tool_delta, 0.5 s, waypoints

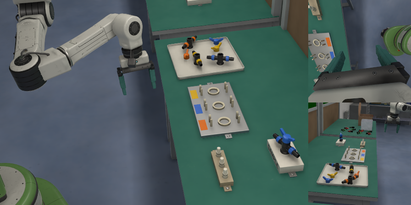R -123 871 1263, 6 99 -14, -98 3 -22, 94. Base. Camera 1886, -5 60 80, 100 8 0

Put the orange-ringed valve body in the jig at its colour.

R500500500 B491480518
